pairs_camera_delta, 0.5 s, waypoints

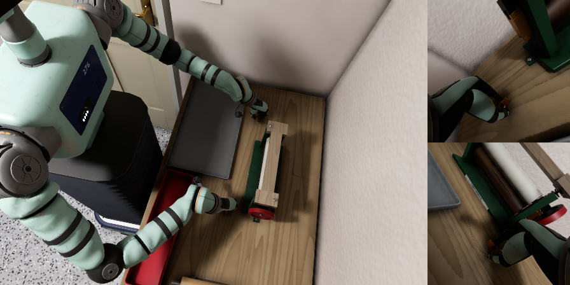R 44 231 1003, -2 44 90, 100 -2 3, 6, tips 13 26 104, 13 52 105, 6 38 53. L 181 -105 1171, -2 44 90, -100 2 -3, 6, tips 13 -27 105, 13 -54 105, 6 -38 54. Base. Camera 1795, 2 -44 -90

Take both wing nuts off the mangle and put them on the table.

R: position x=+0 y=+0 z=+1 grip=+10 thumb thumb_x=+0 thumb_y=-7 thumb_z=+0 index index_x=+0 index_y=+7 index_z=+0 middle middle_x=+0 middle_y=-1 middle_z=+5 | L: position x=+0 y=+0 z=+0 grip=+12 thumb thumb_x=+0 thumb_y=+8 thumb_z=+0 index index_x=+0 index_y=-6 index_z=+0 middle middle_x=+0 middle_y=+1 middle_z=+4 | base forward=+0 left=+0 turn_left=+0.0
